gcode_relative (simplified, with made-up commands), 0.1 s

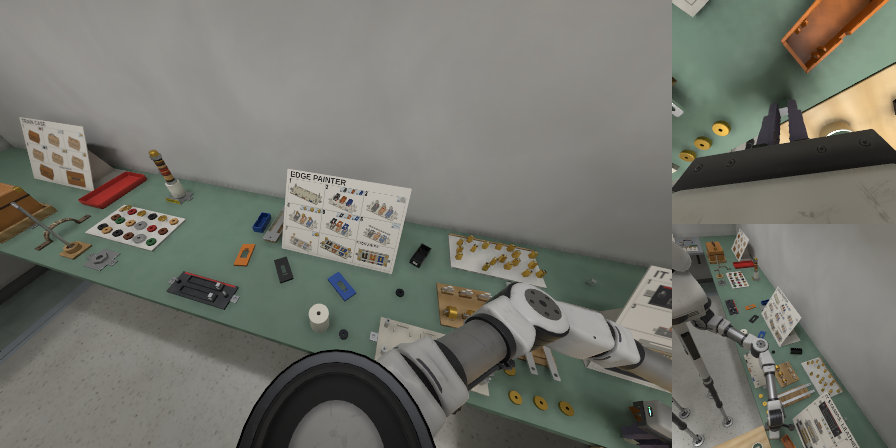R 259 -642 28, 0 0 -100, -59 -81 0, 12. Base. Head 0 46. Camera 251 0 688, 70 0 -72, 0 -100 0

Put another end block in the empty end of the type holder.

G91 G1 X0.0 Y0.0 Z8.9 A0.0 B0.0 C0.4 S0.0
